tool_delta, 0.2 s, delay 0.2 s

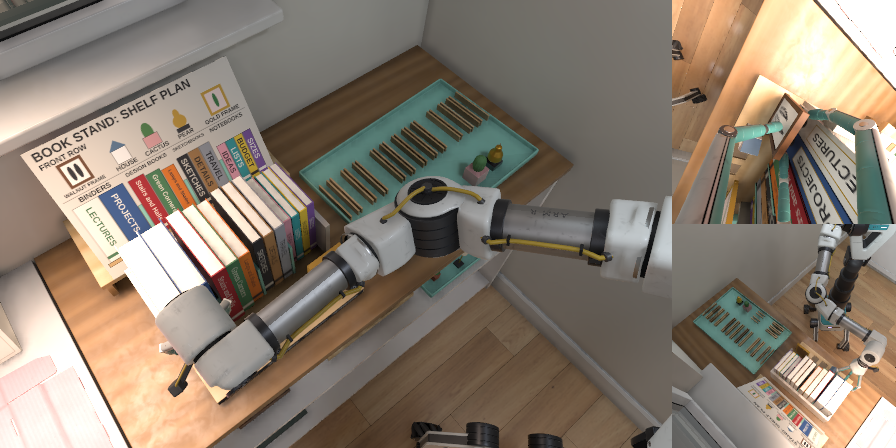R -229 892 279, -16 97 19, -62 -25 74, 56, tips 0 -9 200, 41 24 200, -41 23 199. Base. Camera 1007, 0 85 52, 100 0 0

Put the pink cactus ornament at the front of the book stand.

R489507467500500500501t500500500i500499500m500500500 B500500500
